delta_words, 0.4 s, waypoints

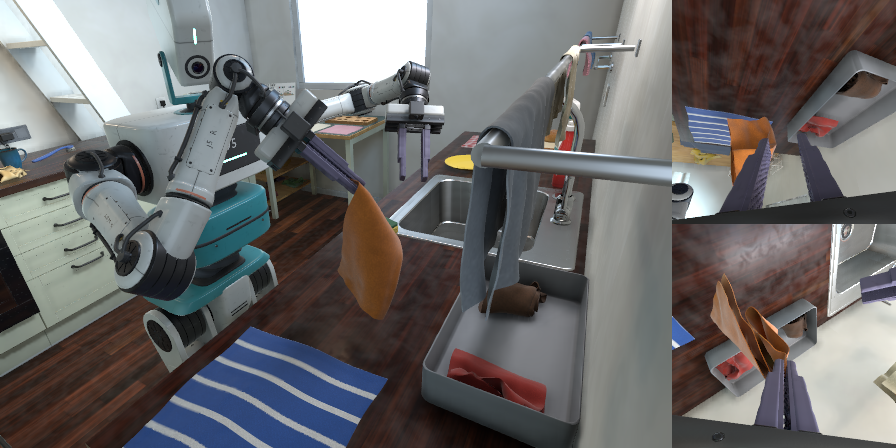R 18 237 636, 71 70 -3, 62 -61 49, 3. L 152 287 814, -11 70 -71, 99 9 -7, 35. Base. Camera 1444, -3 44 90, 100 6 0

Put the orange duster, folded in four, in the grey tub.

R left 3 up 7 near 2 tipaway 8 cw 10 tipleft 7 close 3 L left 7 down 12 tipnear 8 cw 6 tipright 2 B500500500
